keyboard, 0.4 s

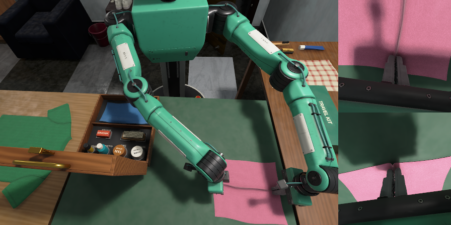R 146 752 161, 26 97 -4, 12 1 99, 3. L 355 752 131, -25 97 4, 12 0 99, 3. Base. Camera 767, -5 83 56, 100 6 0

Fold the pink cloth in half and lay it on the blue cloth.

R> r35 z3 L> a1 r36 z3
